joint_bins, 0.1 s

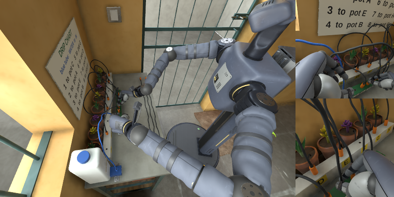R joints 74 7 -101 75 21 -66 147, 671 63 60, 44 49 -75, 75 -66 1, 0, tips 18 39 125, 17 54 126, 6 44 64, -10 41 57, -21 41 52. L joints 95 68 -107 100 108 -20 41, 594 236 203, 8 -76 -65, -99 -10 0, 8, tips 15 -30 125, 15 -63 125, 6 -44 74, -9 -41 66, -21 -39 60. Torso joints 655. Base. Camera 445 585 751, 5 -66 -75, -99 -14 6

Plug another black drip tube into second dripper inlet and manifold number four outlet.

131 129 130 133 130 124 126 0 128 128 128 128 128 128 128 128 128 128 128 128 128 128 128 129 129 127 130 126 128 130 22 128 128 128 128 128 128 128 128 128 128 128 128 128 128 128 128 128 128 128
